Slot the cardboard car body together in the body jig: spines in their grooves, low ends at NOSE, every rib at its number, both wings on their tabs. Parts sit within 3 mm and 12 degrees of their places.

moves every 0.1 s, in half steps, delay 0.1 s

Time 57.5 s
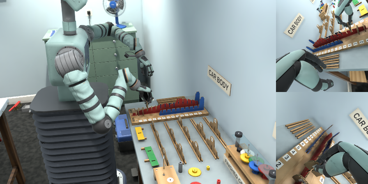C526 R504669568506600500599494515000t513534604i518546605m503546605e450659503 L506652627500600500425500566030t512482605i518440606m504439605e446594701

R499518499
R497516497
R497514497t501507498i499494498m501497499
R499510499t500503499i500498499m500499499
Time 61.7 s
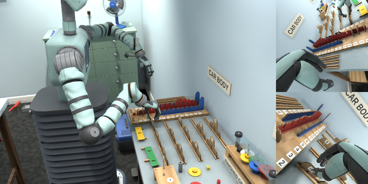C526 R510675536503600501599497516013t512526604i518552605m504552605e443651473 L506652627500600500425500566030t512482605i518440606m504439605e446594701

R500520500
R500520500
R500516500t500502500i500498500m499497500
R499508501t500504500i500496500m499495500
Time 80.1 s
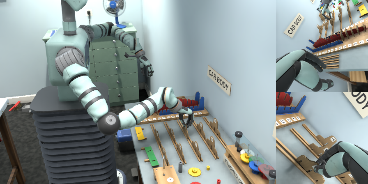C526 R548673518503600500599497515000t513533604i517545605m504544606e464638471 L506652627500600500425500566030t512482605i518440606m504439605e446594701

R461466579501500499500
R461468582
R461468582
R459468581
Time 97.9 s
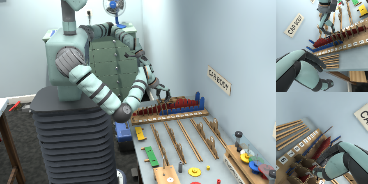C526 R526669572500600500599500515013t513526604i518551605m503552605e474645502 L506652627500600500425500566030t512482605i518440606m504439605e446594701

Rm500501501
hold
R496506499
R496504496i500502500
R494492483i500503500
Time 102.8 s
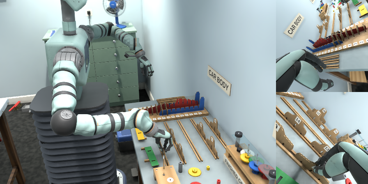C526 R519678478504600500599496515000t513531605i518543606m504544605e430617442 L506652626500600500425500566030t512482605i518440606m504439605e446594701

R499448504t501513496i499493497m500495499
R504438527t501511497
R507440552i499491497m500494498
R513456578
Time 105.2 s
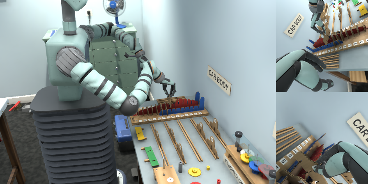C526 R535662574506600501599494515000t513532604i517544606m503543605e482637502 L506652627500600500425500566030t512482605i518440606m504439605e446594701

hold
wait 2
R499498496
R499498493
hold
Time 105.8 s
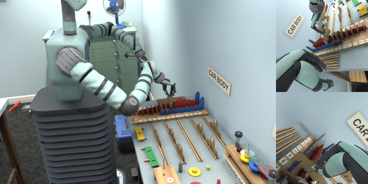C526 R535662573506600501599494515000t513532604i517544606m503543605e482637502 L506652627500600500425500566030t512482605i518440606m504439605e446594701

hold
hold
R497498500499496499500
R497498500497492497500
R499498499497492497500
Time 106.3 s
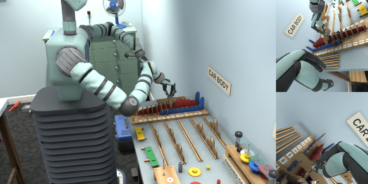C526 R535662573506600500598494517000t513532604i517544606m503543605e482637501 L506652627500600500425500566030t512482605i518440606m504439605e446594701

R500498500497492497500
R500500500497492497500
R499502499497494497500
R497512497
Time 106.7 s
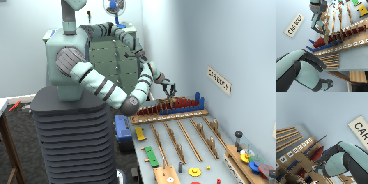C526 R536663573509600498597492523000t513532604i517544606m503543605e482636500 L506652627500600500425500566030t512482605i518440606m504439605e446594701

R499524499
R499526499503500500500
R497522497e499502493
R497520497
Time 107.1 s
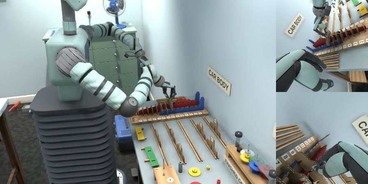C526 R536667573509600498597491524000t513532604i517544606m503543605e481637500 L506652627500600500425500566030t512482605i518440606m504439605e446594701

R499516499
R499510499
R499504499
R499500499
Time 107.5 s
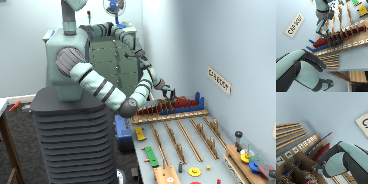C526 R536671573509600499597491524000t513532604i517544606m503543605e481637499 L506652627500600500425500566030t512482605i518440606m504439605e446594701

Rt500512496i500493497m500496498
hold
hold
Rt500506498i500496499m500498499
Rt500499500i499500500m501500500
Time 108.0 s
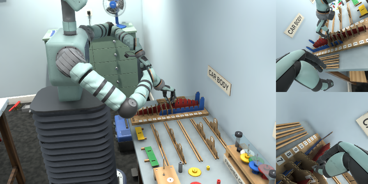C526 R536671573509600499597491524000t513532604i518544606m503543605e481638499 L506652627500600500425500566030t512482605i518440606m504439605e446594701

Ri499501500m500501500
Rt500498500i500501500m500502500
Rt500498500i500502500m500502500
Rt500497500i500503500m500503500
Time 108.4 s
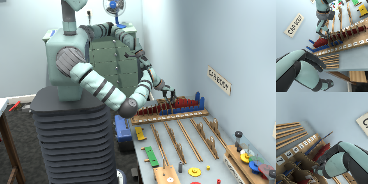C526 R536671573509600499597491524003t513530605i517546606m503545605e481638499 L506652627500600500425500566030t512482605i518440606m504439605e446594701

Rt500496500i500506500m500506500
Rt500498500
R499488499m500504500
R499480499499502501500
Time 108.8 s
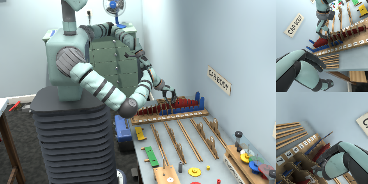C526 R536671573509600499597491524011t513527605i517551606m503551605e481638499 L506652627500600500425500566030t512482605i518440606m504439605e446594701

R504478499500504506500
R510482499503508508500i500500499
R511490497504510510500
R511498497503510511500
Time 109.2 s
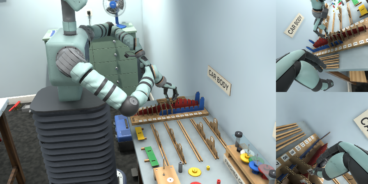C526 R537668573504600499598496520013t513527605i517552605m503552605e482636501 L506652627500600500425500566030t512482605i518440606m504439605e446594701

R507506499501508507500
R501514499
R497516497
R497514497
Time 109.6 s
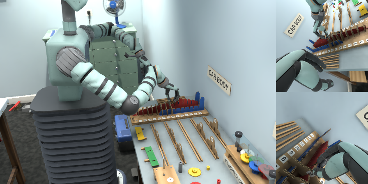C526 R539670573500600500599500515013t513527605i517552605m503552605e482636503 L506652627500600500425500566030t512482605i518440606m504439605e446594701

R499510499
R499506499
hold
hold
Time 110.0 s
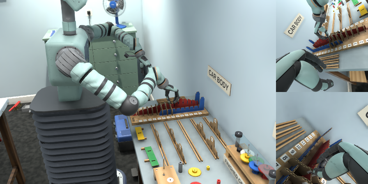C526 R538671573500600500599500515012t513527604i517552605m503552605e482637503 L505652627500600500425500566030t512482605i518440606m504439605e446594701

R497480494
R496458484503500500500t500499500
R481462451511500500500e488496443
R467482414518500501500
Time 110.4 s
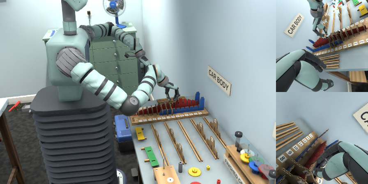C526 R538666571500600502599500515013t513526604i517552605m503552605e482636502 L506652627500600500425500566030t512482605i518440606m504439605e446595701

R460496398523500503500
R460506396523500503500
R463510395523500503500
R463510395521500504500
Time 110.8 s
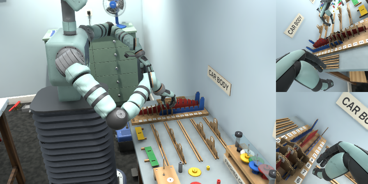C526 R531666552498599516599499515013t513526604i517552605m503552605e471638478 L506652626500600500425500566030t512482605i518440606m504439605e446594701

R461510397521500504500
R461510397523500503500
R461510397523500503500
R461512400521500504500
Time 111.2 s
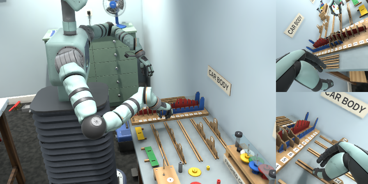C526 R522669527496594535599499515013t513526604i517552605m503552605e451632456 L506652627500600500425500566030t512482605i518440606m504439605e446594701

R467512411520500503500
R473510425518500501500
R481512448511500500500
R490516470506500500500
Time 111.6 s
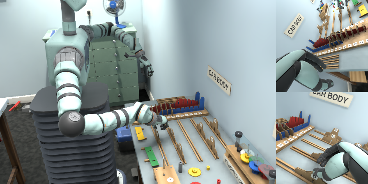C526 R515672508494587548599498515013t513526604i517552605m503552605e436620444 L506652626500600500425500566030t512482605i518440606m504439605e446594701

R494510489
hold
hold
hold
hold
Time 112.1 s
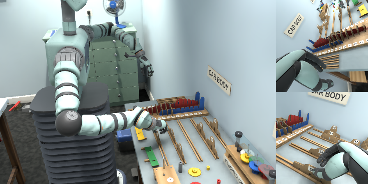C526 R515674506494587550599498515013t513526604i517552605m503552605e434618443 L506652626500600500425500566030t512482605i518440606m504439605e446595701

hold
R499498504
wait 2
R497496500
hold
R497498500
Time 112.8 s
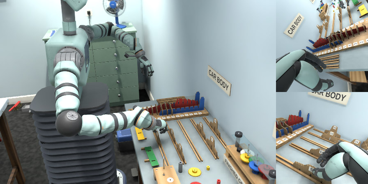C526 R514674507494587549599498515013t513526604i517552605m503552605e434619443 L506652626500600500425500566030t512482605i518440606m504439605e446595701

R497508500
R496518501
R497520500
R497516500501502501500t500503500i500499500m500497500
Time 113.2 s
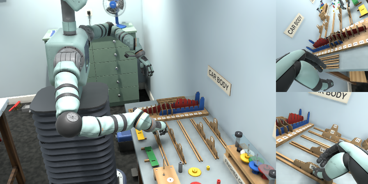C526 R514677507494587549599498515013t513526604i517552605m503552605e433620444 L506652626500600500425500566030t512482605i518440606m504439605e446595701

Rt500505500i500496500m500495500
Rm500495500
Rt500505500i500496500m500495500
Rt500504500i500496500m500495500
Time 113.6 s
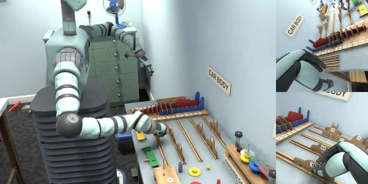C526 R514679507494586550599499514005t513530604i517548605m503547605e433621444 L506652626500600500425500566030t512482605i518440606m504439605e446595701

Rt500505500i500496500m500497500
Rt500499500i500496500m500500499
Rt500503499i500499500m500497499
R500494503t501508497i500498498m501496498
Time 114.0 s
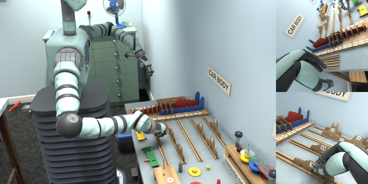C526 R514679507494586550599499514002t513531605i517545606m503546606e433621444 L506652626500600500425500566030t512482605i518440606m504439605e446595701

R503476511t501512496i500496498m501495498
R510454524t501513496i500494498m500495498
R521452552
R533456580t501511496i499493497
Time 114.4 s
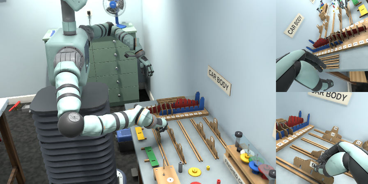C526 R516672511494586550599499514000t513533605i518546605m503545606e435620444 L506652626500600500425500566030t512482605i518440606m504439605e446595701

R539460592499500499500
R540460593500500497500
R539460592
R539460592
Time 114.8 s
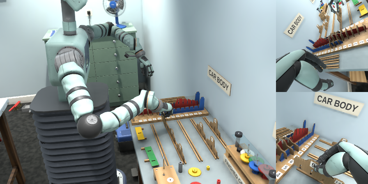C526 R524665528494587550599498514000t513533604i517546605m503545606e448628452 L506652627500600500425500566030t512482605i518440606m504439605e446595701

R539462592500500497500
R539468592
R540480593
R539492595500500497500
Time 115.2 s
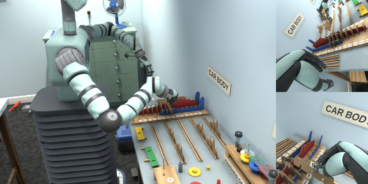C526 R534658552495587550599497514000t513533604i517546605m503545606e465633467 L506652627500600500425500566030t512482605i518440606m504439605e446594701

R536502586
R529510571
R516518544
R506522517
